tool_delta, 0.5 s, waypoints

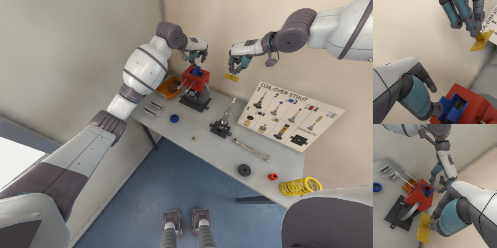R 231 367 547, 5 96 27, -78 -14 61, 0, tips 22 48 153, 25 66 156, 9 55 83. L 69 404 672, 13 94 32, -81 29 -50, 15, tips 21 -33 153, 23 -82 155, 8 -55 92. Base. Camera 716, 0 84 54, 100 0 0

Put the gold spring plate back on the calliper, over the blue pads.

R500500500t502506499i501495499m500500500 L499498499481517436501t500500500i499500500m500500500 B500500500
